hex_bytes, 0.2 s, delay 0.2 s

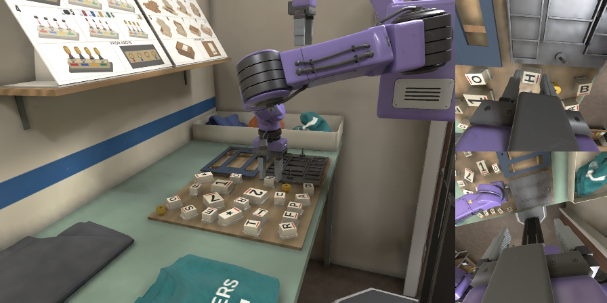R 231 14 1015, 0 100 0, 44 0 90, 94. L 113 408 912, 0 100 0, 86 0 -50, 42. Base. Camera 452, -2 33 94, 100 5 0

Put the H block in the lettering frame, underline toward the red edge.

8008008008008008000008008008008008008008D1800800800
